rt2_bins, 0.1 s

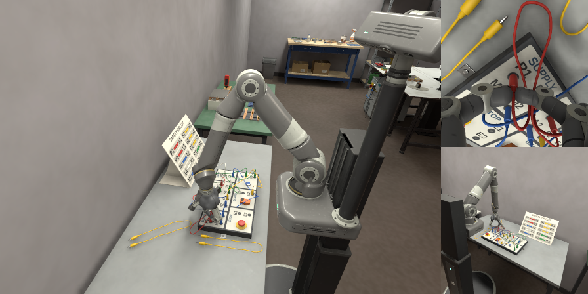R 444 -4 921, -9 -10 -99, 73 -69 0, 1, tips 0 -14 157, 30 104 172, 0 10 160, -30 104 172. Base. Camera 303 886 1844, 10 -85 -51, -99 -13 2

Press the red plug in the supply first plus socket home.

0 128 128 126 128 128 128 255 128 130 126 128 127 129 128 126 125 128 128 128 128 128 128
